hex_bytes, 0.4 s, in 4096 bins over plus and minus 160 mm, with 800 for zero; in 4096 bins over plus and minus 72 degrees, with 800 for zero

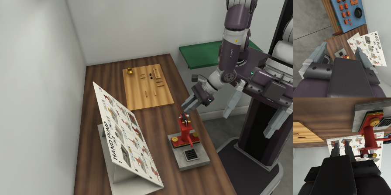R 120 689 705, -69 72 -10, 23 8 -97, 21. L 210 413 362, -43 86 -28, -86 -30 41, 94. Base. Camera 815, -5 66 75, 100 8 0

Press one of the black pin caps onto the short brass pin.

73730891484183A773C6A7FB8087FF800800800000800800800
